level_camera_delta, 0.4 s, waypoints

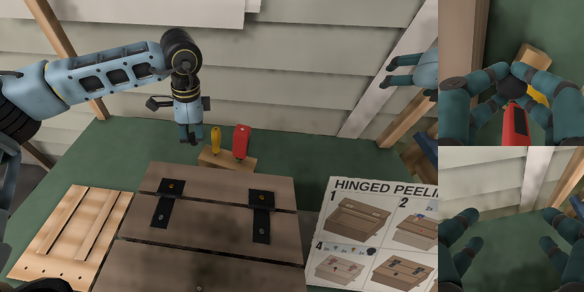R 408 218 374, 28 62 73, 94 -1 -35, 65, tips 19 -41 131, 19 41 131, -19 41 131, -19 -41 131. L -69 375 356, 0 100 2, -8 -2 100, 0, tips 20 7 128, 19 -9 129, -19 -9 129, -19 12 130. Base. Head 8 49. Camera 580, 0 76 65, 100 0 0

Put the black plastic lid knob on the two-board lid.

R500500500500500500501i500500500m500500500 L556491357498436499500t499485492i500528481m500528482r500469480 B500500500
